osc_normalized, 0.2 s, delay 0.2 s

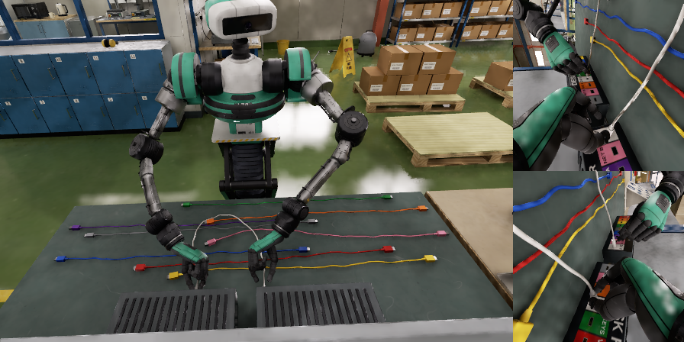R 614 -152 45, 71 1 -70, -1 100 1, 0, tips 16 36 124, 17 57 126, 7 44 63, -10 42 56, -22 42 51. L 602 43 64, 71 0 -70, 1 100 1, 11, tips 16 -28 124, 15 -65 125, 7 -43 74, -10 -40 66, -21 -39 60. Base. Camera 1079 38 795, -81 0 -59, 2 100 -3

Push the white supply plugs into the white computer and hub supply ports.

[0.019, -0.002, -0.004, 0.000, 0.000, 0.000, 1.00, 0.003, 0.007, -0.003, 0.003, -0.006, -0.003, 0.000, 0.006, 0.000, 0.000, 0.000, 0.000, 0.000, 0.000, 0.000, 0.000, 0.000, 0.000, 0.000, 0.000, 0.000, 0.76, 0.000, 0.000, 0.000, 0.000, 0.000, 0.000, 0.000, 0.000, 0.000, 0.000, 0.000, 0.000, 0.000, 0.000, 0.000, 0.000, 0.000, 0.000]
